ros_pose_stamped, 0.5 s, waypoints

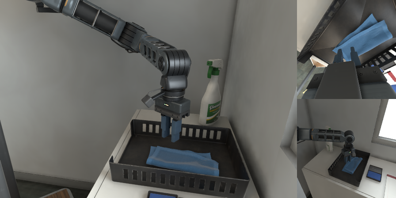R 553 -511 75, 1 -1 -100, 18 -98 1, 27. Camera 167 -933 410, 54 76 -36, 82 -57 2
pose: {position: {x: 0.5528, y: -0.5109, z: 0.0749}, orientation: {x: 0.996, y: 0.092, z: 0.002, w: 0.004}}
gripper: {position: 0.0268}

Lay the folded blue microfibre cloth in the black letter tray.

pose: {position: {x: 0.5204, y: -0.4776, z: 0.0767}, orientation: {x: 0.924, y: 0.382, z: 0.002, w: 0.005}}
